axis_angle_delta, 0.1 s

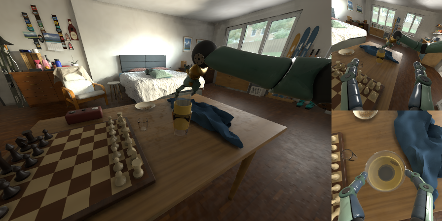R 455 -314 936, 55 -11 -83, -16 -99 2, 58, tips 0 -37 97, 0 33 97. L 309 65 1080, 34 -94 -7, -92 -35 18, 83, tips 0 50 96, 0 -49 97. Camera 114 -44 1071, 80 -43 -43, -47 -88 0

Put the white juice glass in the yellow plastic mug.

right position: -0.1 0.0 -1.8; rotation: -0.19 0.27 0.95 0.1; gripper: 4.3; thumb: 0.0 1.7 -0.1; index: 0.0 -2.4 -0.4
left position: 0.0 0.0 0.0; rotation: -0.70 -0.71 -0.06 0.1
